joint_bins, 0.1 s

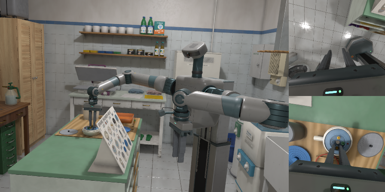R joints 104 72 -120 94 -85 71 -39, 552 -548 66, 2 4 -100, 86 -52 0, 18. L joints 108 75 -100 129 -82 93 -136, 437 393 200, 0 0 -100, -17 -99 0, 44. Torso joints 735. Base. Camera 1033 1199 640, -45 -87 -18, -89 45 5

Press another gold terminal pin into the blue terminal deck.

133 129 130 130 129 135 128 35 128 128 128 128 128 128 128 88 128 128 128 128
